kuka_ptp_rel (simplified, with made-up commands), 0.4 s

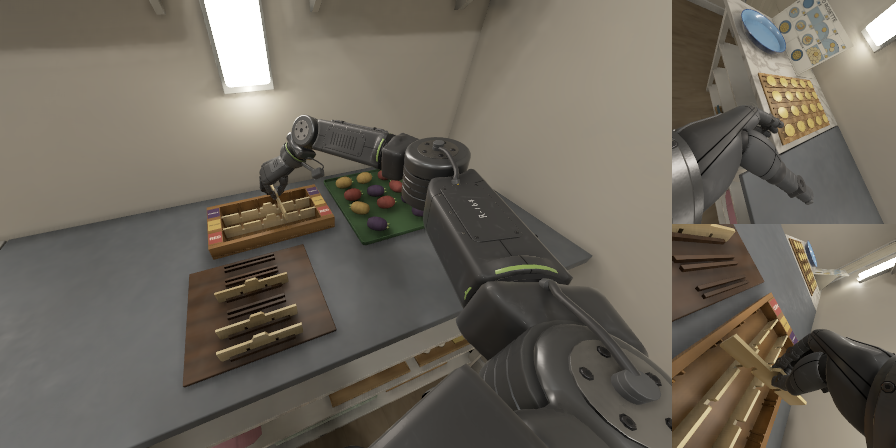R joints 92 36 -97 55 124 -54 -78, 689 -213 961, 34 -6 -94, 19 98 1, 0, tips 13 32 105, 21 44 106, 5 46 105, -9 36 47, -18 35 43. L joints 145 117 -116 87 100 -63 68, 422 606 1056, 69 -67 -25, -50 -70 50, 81, tips 13 10 103, 18 -89 104, 3 -90 105, -11 -90 102, -24 -88 86. Torso joints 681. Base. Head -33 42. Camera 124 -44 1359, 62 -40 -67, -54 -84 0

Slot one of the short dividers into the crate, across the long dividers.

R: PTP_REL {A1 -1.85, A2 0.87, A3 0.53, A4 1.14, A5 0.24, A6 3.81, A7 2.54}
R: GRIP(0.0)
